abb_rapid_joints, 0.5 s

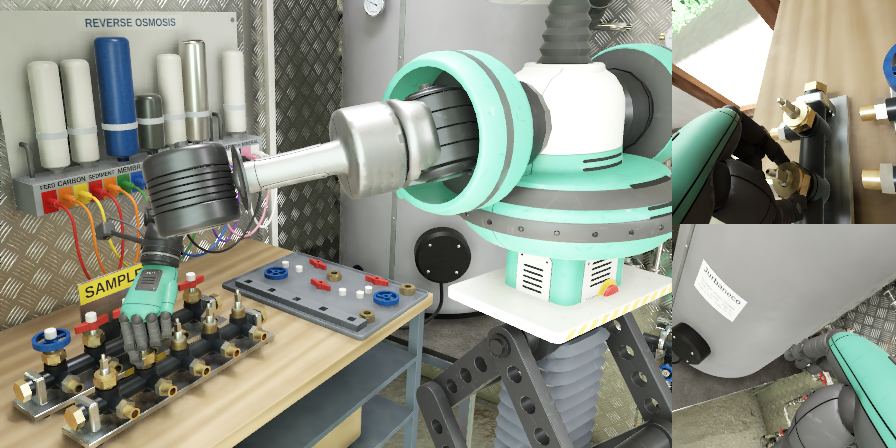R joints 66 118 -15 137 106 -94 58, 264 -355 486, -1 0 -100, 88 -48 -1, 96, tips 15 -12 123, 21 106 124, 4 106 125, -13 107 122, -28 104 102. L joints 66 71 -86 90 68 -104 159, 364 489 87, 0 0 -100, 74 -67 0, 15, tips 16 -26 124, 15 -66 125, 7 -44 63, -10 -42 56, -22 -41 51. Torso joints 335. Base. Camera -505 753 597, 77 -56 -32, -58 -81 1
T_ROB_R: MoveAbsJ [66.1,117.8,-15.2,136.9,105.8,-94.1,58.1], vmax, fine, tool0;
T_ROB_R: g_MoveTo 96.0;
T_ROB_R: Set_thumb [15.0,-12.0,123.1];
T_ROB_R: Set_index [21.1,105.7,124.2];
T_ROB_R: Set_middle [4.0,106.3,125.3];
T_ROB_R: Set_ring [-12.5,106.7,121.6];
T_ROB_R: Set_little [-28.2,104.4,102.2];
T_ROB_L: MoveAbsJ [66.3,70.6,-86.3,89.5,68.0,-103.6,159.0], vmax, fine, tool0;
T_ROB_L: g_MoveTo 14.6;
T_ROB_L: Set_thumb [15.6,-25.7,123.9];
T_ROB_L: Set_index [14.8,-66.3,125.2];
T_ROB_L: Set_middle [6.6,-44.4,63.4];
T_ROB_L: Set_ring [-10.1,-41.8,56.3];
T_ROB_L: Set_little [-21.5,-40.7,51.3];
Set_torso [335.0];
Set_base [0.0,0.0,0.0];

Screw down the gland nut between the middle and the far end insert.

T_ROB_R: MoveAbsJ [66.0,117.8,-15.3,137.0,105.7,-94.0,58.2], vmax, fine, tool0;
T_ROB_L: MoveAbsJ [65.6,87.4,-93.7,113.8,38.9,-77.2,118.2], vmax, fine, tool0;
T_ROB_L: g_MoveTo 0.0;
T_ROB_L: Set_thumb [16.4,-43.2,119.2];
T_ROB_L: Set_index [18.2,-45.8,118.3];
T_ROB_L: Set_middle [6.6,-45.4,62.4];
T_ROB_L: Set_ring [-10.5,-42.1,55.7];
T_ROB_L: Set_little [-21.5,-41.7,50.3];
Set_base [0.1,0.0,0.0];
